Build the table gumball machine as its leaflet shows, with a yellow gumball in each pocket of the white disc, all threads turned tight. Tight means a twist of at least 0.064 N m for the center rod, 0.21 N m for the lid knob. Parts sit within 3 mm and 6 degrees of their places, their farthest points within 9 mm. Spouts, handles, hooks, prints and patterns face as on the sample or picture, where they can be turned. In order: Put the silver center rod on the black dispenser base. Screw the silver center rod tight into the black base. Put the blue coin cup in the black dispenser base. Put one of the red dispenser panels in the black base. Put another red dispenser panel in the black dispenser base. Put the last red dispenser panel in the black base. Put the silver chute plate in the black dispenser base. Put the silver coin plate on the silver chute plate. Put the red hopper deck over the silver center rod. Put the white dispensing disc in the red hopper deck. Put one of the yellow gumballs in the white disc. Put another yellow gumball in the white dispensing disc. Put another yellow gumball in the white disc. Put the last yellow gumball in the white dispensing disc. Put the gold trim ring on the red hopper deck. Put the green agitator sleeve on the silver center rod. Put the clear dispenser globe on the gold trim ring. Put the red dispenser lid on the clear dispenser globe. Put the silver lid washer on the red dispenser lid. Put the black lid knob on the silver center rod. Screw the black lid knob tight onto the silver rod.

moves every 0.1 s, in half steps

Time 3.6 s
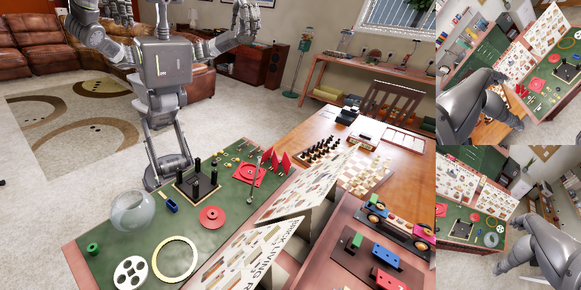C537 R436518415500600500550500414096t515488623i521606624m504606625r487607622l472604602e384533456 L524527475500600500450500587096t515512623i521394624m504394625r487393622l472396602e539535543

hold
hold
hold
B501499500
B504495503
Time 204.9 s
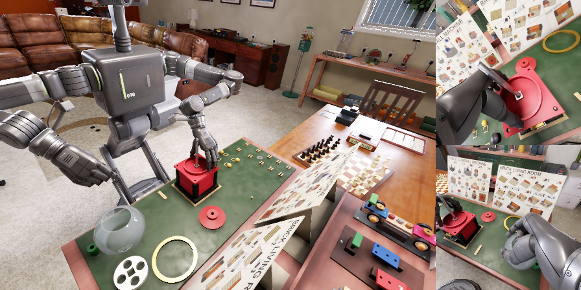C537 R428611357535584543578499438014t515526624i515568626m506543574r490541566l479539559e317574373 L492635401491599491429500570088t515509624i521403625m504409625r488413622l473412610e523584490

L501498502502498499500
L501500502504496498500
L501502502
L501504502
L501506502
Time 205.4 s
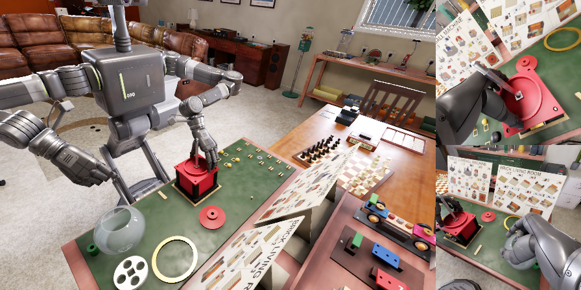C537 R428611357535584543578499438014t515526624i515568626m506543574r490541566l479539559e317574373 L492637401492599493427499569088t515509624i521403625m504409625r488413622l473412610e522585488

L501506502
L499506503
L499506503
hold
hold
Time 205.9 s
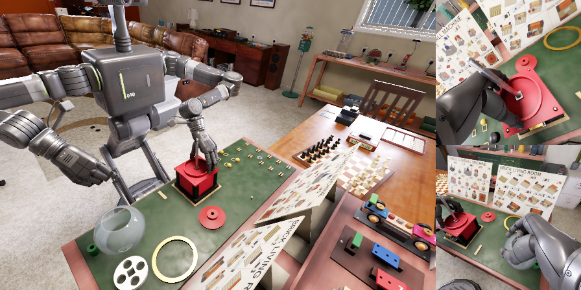C537 R428611357535584543578499438014t515526624i515568626m506543574r490541566l479539559e317574373 L492638401492599492427499569088t515509624i521403625m504409625r488413622l473412610e522586488

R502502495499500503500t500497500i500502499 L502500504500500500500t500476503i499520501m500507499
R506506482t500491500i500508499 L502498504t500492502i500507501m500502500l500499500
R511516465497502503500t500487500i500513500 Lt500501500i500499500m500499500r500499500
R516524450497504503500 Li500499500m500498500r500498500l500499500
R521534432493506505500 Lt500501500i500498500m500498500r500497500l500498499
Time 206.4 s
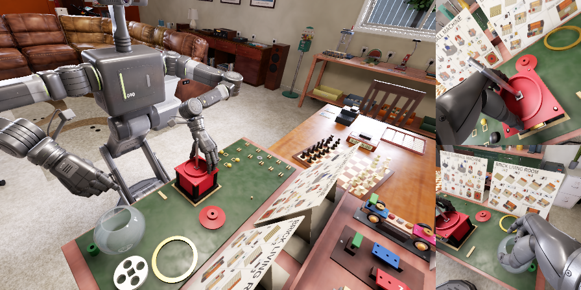C537 R431615349533585541577500436033t515514624i515580625m506543574r490541566l479539559e321574371 L492638401492599492427499569092t515512623i521401625m504408625r488411622l473411609e522586489

R527540419493508505500 Lt500501499i500498500m500498500r500497500l500498499
R532548411492508508500e556496463 Lt500504498i500494499m500493500r500493500l500493497
R535554409492508508500e564492462 Lt500509495i500490497m500484498r500485500l499483492
R537556408490510508500e573496463 L501496502t500506497i500492498m500486499r500485499l498481491
R539558408490510507500 L502492504t500502499i500496499m500491499r500488498l498485492
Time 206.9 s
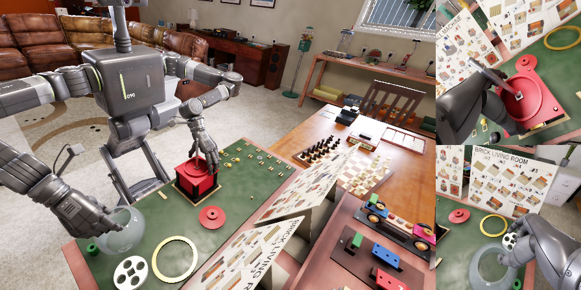C537 R439628326530589534573501431035t515513624i515581625m506543574r490541566l479539559e335573362 L492638401492599492427499569096t515519619i521390622m504392624r488395621l473398603e522586489

R538560415490510507500 L502484506t500497502l499493496
R537564424492508506500 L504478509498502501500i500501500r500497499
R532568441492508508500 L511470521497504503500
R526574459492508508500 L519466535496506506500e516482548
R517574480492508506500 L531462554493508509500e522480578
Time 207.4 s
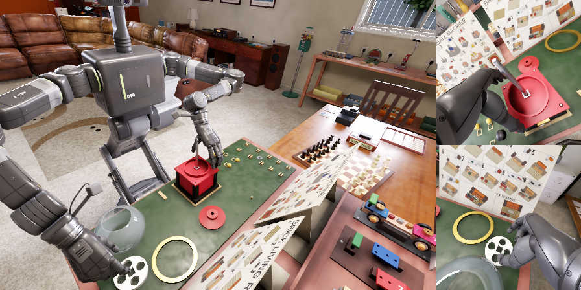C537 R447646310527593527568501427035t515513624i515581625m506543574r490541566l479539559e353578356 L495632405489599491429499571096t515516622i521391622m504391624r487391620l472395602e524583494

R512572493493508503500 L540460570490510513500e525480607
R504564505494506502500 L550460587489514515500
R502550510496504502500 L556460596487516516500
R499530509 L561458602486516519500
R500518506 L561460604486516519500
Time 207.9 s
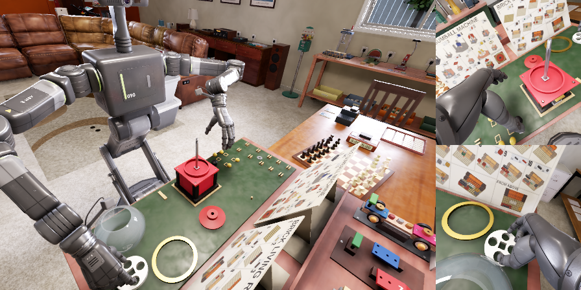C537 R448658310526594523566500425035t515513624i515581625m506543574r490541566l479539559e358583356 L506623424476596484438498578096t515516622i521391622m504391624r487391620l472395602e528580527

R500508504498500501500 L561460604486518519500
R501502502 L561462602486518519500
L560462601486516519500
L557464593486516519500
L547468580489514515500
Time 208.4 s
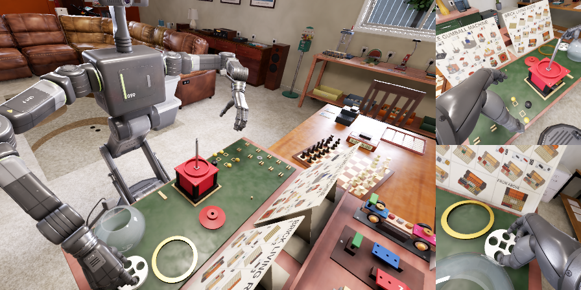C537 R448659310526594522566500425035t515513624i515581625m506543574r490541566l479539559e359583356 L521613450458588476450499587096t515516622i521391622m504391624r487390620l472395602e517578558

L539474566490512513500
R498498501 L527482547493510509500
L517488530496506506500
L506494515
L500496506
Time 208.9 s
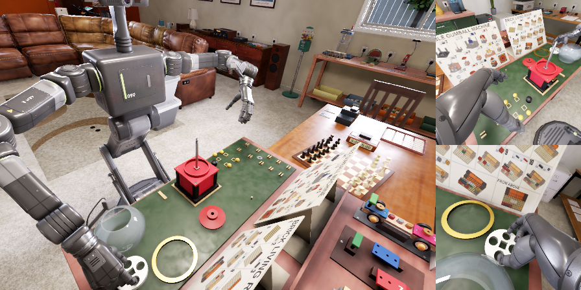C537 R448659311526594522566500425035t515513624i515581625m506543574r490541566l479539559e358583356 L526610459452584475455500589096t515516622i521391622m504391624r487390620l472395602e512577566

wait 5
L497500499
hold
hold
L498498501
hold
Rt500503500i500497500
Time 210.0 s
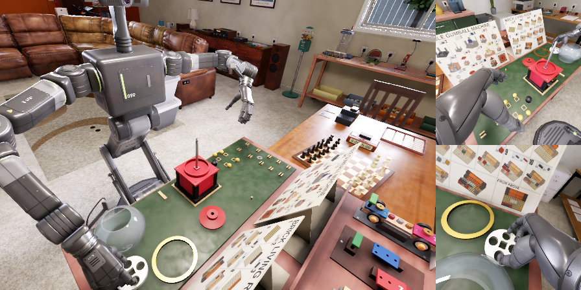C537 R448659310526594522566500424035t515513624i515581625m506543574r490541566l479539559e358583356 L525610459452584476455500589096t515516622i521391622m504391624r487390620l472395602e512577566

R499502503t500506500i500495500
R499508503
R499516503t500504500i500495500
R500518500500502500500t500503500i500495500
R499518503t500503500i500495500
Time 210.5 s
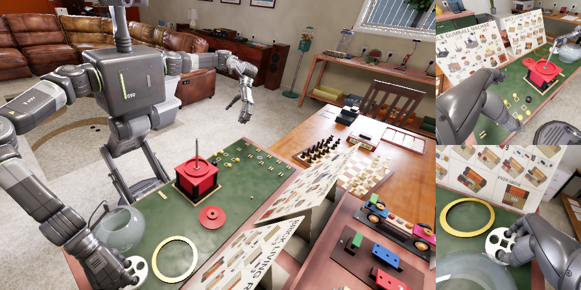C537 R448663311526594522565500424024t515519624i516573625m506543574r490541566l479539559e359584356 L525610459452584476455500589096t515516622i521391622m504391624r487390620l472395602e512577566

R499514503t500503500i500495500
Rt500504500i500495500
Ri500495500
Rt500504500i500495500
Rt500504500i500495500
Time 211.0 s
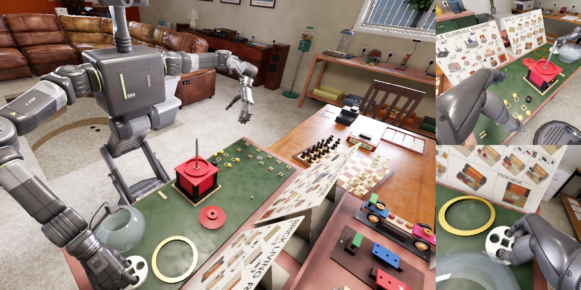C537 R448664311526594522565500424016t515524624i515567626m506543574r490541566l479539559e360585356 L526610459452584476455500589096t515516622i521391622m504391624r487390620l472395602e512577566

Rt500504500i500499500
Rt500505499i500493498r500500499
Rt500511497i501487496m500500497r500500497l500500498
Rt501516495i502482494
Rm500500497r500500497l501500497
R500496500t502517496i503483495m500500497r500500497
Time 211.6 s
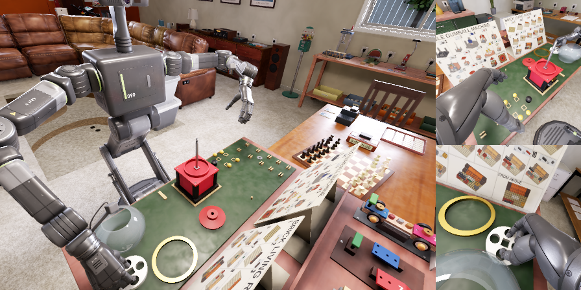C537 R448664311526594522565500424014t515525624i515565625m507543571r490540563l479539557e360585356 L526610459452584476455500589096t515516622i521391622m504391624r487390620l472395602e512577566

R500492500m500500497l501501498
R500484500m500500497r500500497l500500498
R500476500
R506468498m500500497r500500497l500500498
R516460496
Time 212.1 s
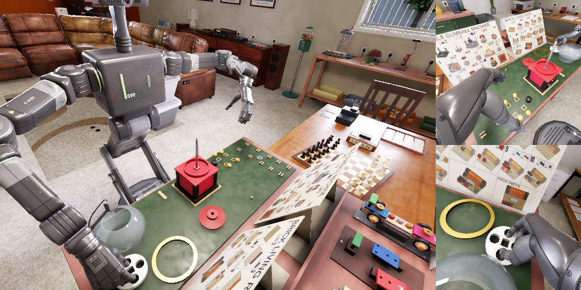C537 R448661311526594522565500424014t515525624i516565625m507543567r491540559l479539554e359584356 L525610459452584476455500589096t515516622i521391622m504391624r487390620l472395602e512577566

R530452498500498500500m500500497r499501498l500501498
R541448504
R550444516500498500500
R554440531500498500500m500501499r500501499l500501499
R551436550500496500500e521454498
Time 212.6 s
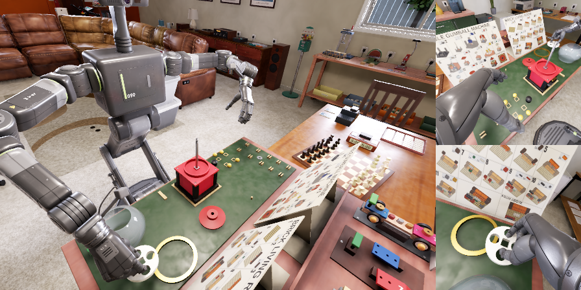C537 R459648313526594523566500425014t515525624i516565625m507544564r490541557l478541552e364578355 L526610459452584476455500589096t515516622i521391622m504391624r487390620l472395602e512577566

R543434571500496500500e508452499
R535430583500496500500m500501499r500501499l500501500e496450502
R533432593
R531426593500496500500
R530428596
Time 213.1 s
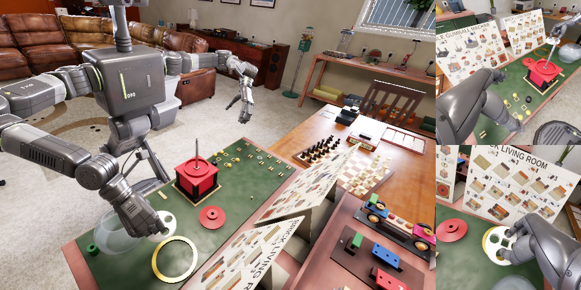C537 R468632333525594523568500427015t515525624i516565625m507545563r490543556l478542551e364567355 L526610459452584476455500589096t515516622i521391622m504391624r487390620l472395602e512577566

R530428596502496499500
R532430595502496499500
R532428595
R532428595500496500500e529458507
R531428593500496500500e533450510
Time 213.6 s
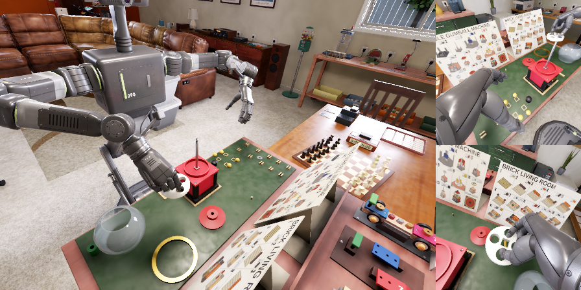C537 R476615356524594524570500429015t515525624i516565625m507545562r490543556l478542551e368558356 L526610459452584476455500589096t515516622i521391622m504391624r487390620l472395602e512577566

R530428596
R530432596501496502500
R530434596
R530438596502496499500
R526448593502496499500
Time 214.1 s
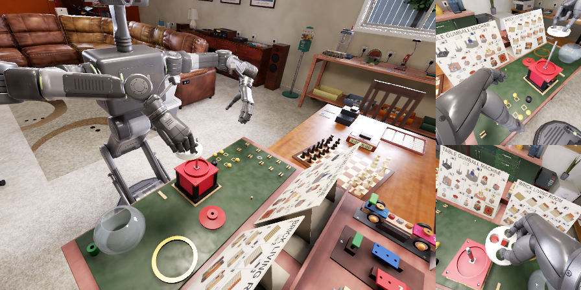C537 R483599380523594524572500431015t515525624i516565625m507545562r490543556l478542551e379547360 L526610459452584476455500589096t515516622i521391622m504391624r487390620l472395602e512576566

R522466584
R518484573500496500500e543474519
R513500555e535482516
R507510538
R502514521
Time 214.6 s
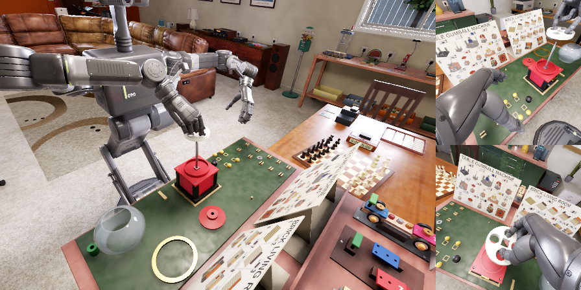C537 R488595395523594525574500432015t515525624i516565625m507545562r490543556l478542551e388542364 L526610459452584475455500589096t515516622i521391622m504391624r487390620l472395602e513577566

R498516510
R496510502
R497504499
hold
hold
hold
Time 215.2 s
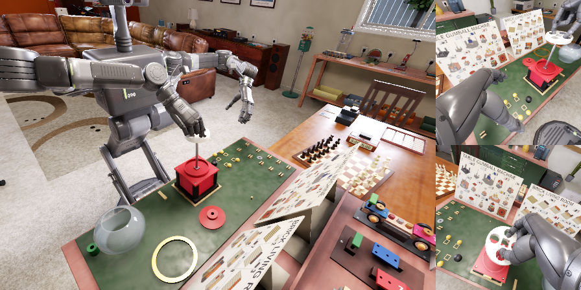C537 R488598397523594525574500432015t515525624i516565625m507545562r490543556l478542551e389543364 L526610459452584475455500589096t515516622i521391622m504391624r487390620l472395602e513576566

hold
R497498497
R494498496
hold
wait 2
R498502501
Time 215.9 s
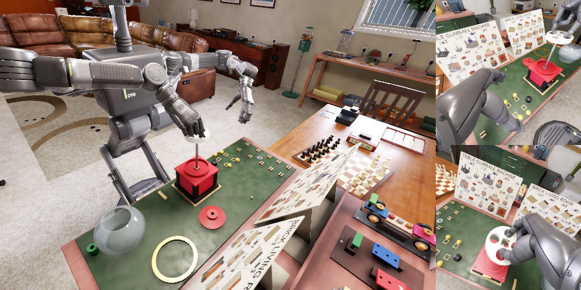C537 R488598397523594525574500432015t515525624i516565625m507545562r490543556l478542551e389543364 L526610459452584475455500589096t515516622i521391622m504391624r487390620l472395602e513576566

R499510503499502498500
R499526503
R496542502500502500500
R496556502500502500500
R498564501
